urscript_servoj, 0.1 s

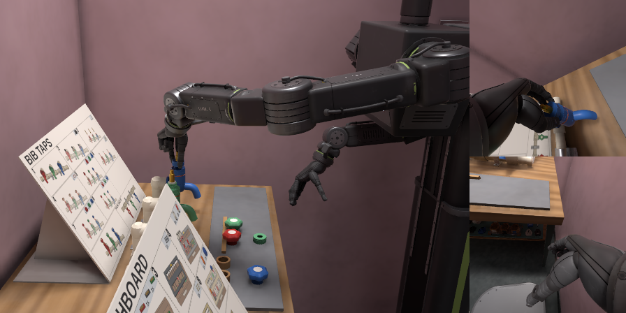R joints -54 2 10 136 24 -55 30, 207 -198 -25, -3 54 -84, 84 -44 -31, 81, tips 13 -10 103, 18 89 104, 3 90 105, -11 90 102, -24 88 86. L joints 79 7 -90 60 96 -50 -26, 586 -89 141, 0 2 -100, -29 96 2, 23, tips 13 -20 105, 21 -56 106, 5 -56 105, -8 -35 48, -18 -34 43. Torso joints 758. Camera 573 1100 570, -10 -94 -33, -99 10 3
servoj([-0.9443, 0.0398, 0.1734, 2.3738, 0.4206, -0.9575, 0.5286]) # right
rq_move(0) # right
set_thumb([0.013, -0.010, 0.103]) # right
set_index([0.018, 0.089, 0.104]) # right
set_middle([0.003, 0.090, 0.105]) # right
set_ring([-0.011, 0.090, 0.102]) # right
set_little([-0.024, 0.088, 0.086]) # right
servoj([1.3777, 0.1210, -1.5722, 1.0426, 1.6712, -0.8711, -0.4594]) # left
rq_move(182) # left
set_thumb([0.013, -0.020, 0.105]) # left
set_index([0.021, -0.056, 0.106]) # left
set_middle([0.005, -0.056, 0.105]) # left
set_ring([-0.008, -0.035, 0.048]) # left
set_little([-0.018, -0.034, 0.043]) # left
set_torso([0.758])

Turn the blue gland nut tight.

servoj([1.3405, -0.0600, -1.4162, 0.6213, 1.8929, -1.1954, -1.2020]) # left
rq_move(228) # left
set_thumb([0.013, -0.038, 0.100]) # left
set_index([0.018, -0.046, 0.102]) # left
set_middle([0.005, -0.046, 0.102]) # left
set_little([-0.018, -0.035, 0.042]) # left
